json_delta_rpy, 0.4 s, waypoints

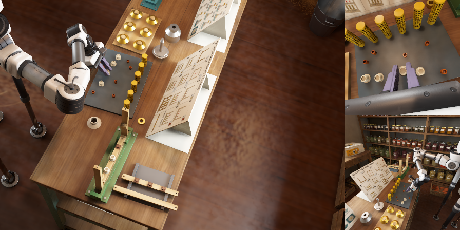R 576 214 866, 57 -1 -82, -2 -100 1, 18. Base. Camera 1015 -739 2404, -6 49 -87, 94 32 12

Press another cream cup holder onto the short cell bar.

{"arm": {"position": {"x": 26.9, "y": -61.3, "z": 11.0}, "grip": 0.08}, "base": {"forward": 0.0, "left": -0.1, "turn_left": 0.0}}
